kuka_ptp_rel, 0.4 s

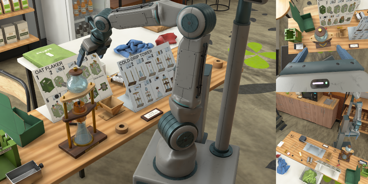R joints 50 -11 -55 113 -19 44 20, -125 -417 498, -22 -46 -86, -90 44 -1, 100. Torso joints 609. Base. Camera 1007 189 1119, -80 -28 -52, -33 94 0

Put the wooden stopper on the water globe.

PTP_REL {A1 1.63, A2 -2.57, A3 2.99, A4 1.27, A5 -2.78, A6 1.11, A7 2.31}
